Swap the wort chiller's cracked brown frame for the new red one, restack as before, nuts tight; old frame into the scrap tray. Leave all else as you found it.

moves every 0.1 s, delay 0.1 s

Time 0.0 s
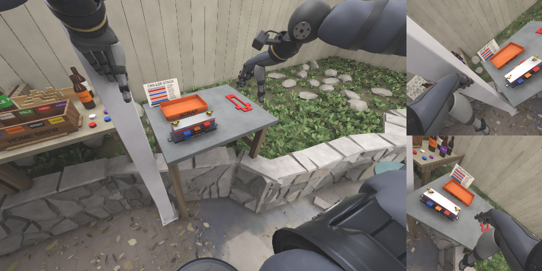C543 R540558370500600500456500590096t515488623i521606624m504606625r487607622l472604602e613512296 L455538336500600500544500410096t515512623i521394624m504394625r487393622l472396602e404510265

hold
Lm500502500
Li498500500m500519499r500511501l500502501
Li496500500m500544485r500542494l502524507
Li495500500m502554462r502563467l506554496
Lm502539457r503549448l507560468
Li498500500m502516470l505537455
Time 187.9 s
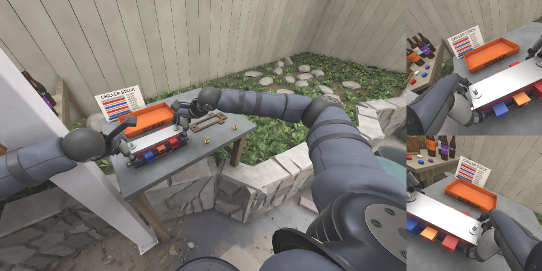C543 R476602366476596485442498581035t515514624i515583625m507545562r490543556l478542551e582558337 L437602339523595519559502419036t515488624i515419626m506455563r490457556l478458551e380558255

R501497499t500497500i500502500 L500497498t500502500i500497500
R502493500t500496500i500503500 L501489499t500503500i500497500
R506490501t500495500i500504500m500499503r500499502l500499501 L504480501t500505500i500496500m500501503r500501502l500501501
R516492505m500499506r500497503l501497503 L516474505i500498500m500501506r500501504l501503503e508484514
R526497509i501500500r500498506l500498505 L528472510t500502500m500500506l500501504e518482524
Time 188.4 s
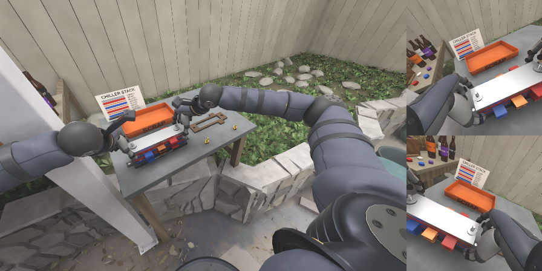C543 R479599367476596485442498581043t515508624i514588625m507544565r490541557l478540552e585557336 L440595340523595519559502419043t515493624i515413626m506456566r490458558l478460552e382554258

R534500512m500500506r500499504l500499503e525497488 L540479515m500500506r500501506l500501503e526485533
R537501513499500500500m500500506l500500502e526497485 L548487518499501500500m500500505r500501505l500500502e533491536
R538501514r500500502l501500502e526497484 L550491519r500501505l500500503e537493536
R539503513 L550493518m500500502r500500502e540495534
R539502513m500500501r500500502 L550492518r500500501l501500502e541493530
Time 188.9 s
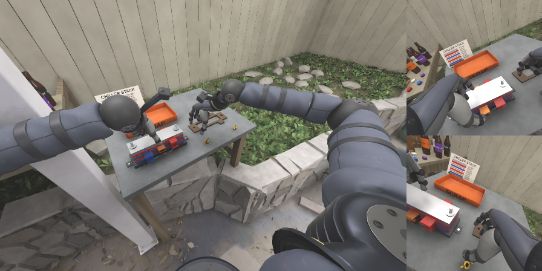C543 R498599374476596484442499581043t515507624i515587625m507544573r490540563l479539557e598556328 L464588349523596518558501419043t515493624i515413626m506456573r490460565l478460557e399548277

R538502513r500500502l500500502 L550491518r500500501l501500502e545493528
R538502513r500500502 L550492518e545495524
R538502514r500500502l500500502 L550493519e547495521
R538502513 L549497518500501499500e548497518
R538502513499501499500 L546504517e546500514
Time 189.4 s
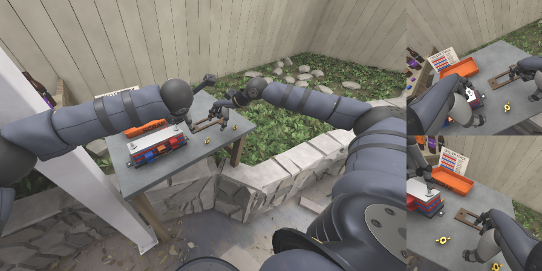C543 R519601381476596484442499581043t515507624i515587625m507544574r490540566l479539559e608556320 L491584359524596517558500418043t515493624i515414626m506456574r490460566l479460559e424545290

R538502513 L537518514
R537502513 L527531510
R531505511 L515540505
R524509508 L506541502
R514510505 L500533500
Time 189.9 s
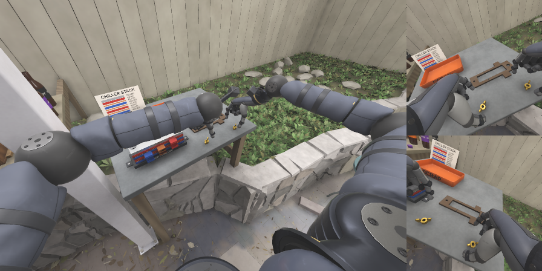C543 R537603387476596483442500582043t515507624i515587625m507544574r490540566l479539560e613556314 L504600364524596517558500418043t515493624i515414626m506456574r490460566l479460559e437554293

R505510502 L499523500e500508500
R501507500e500500500 L499512500e500503500
hold
L500499499
hold
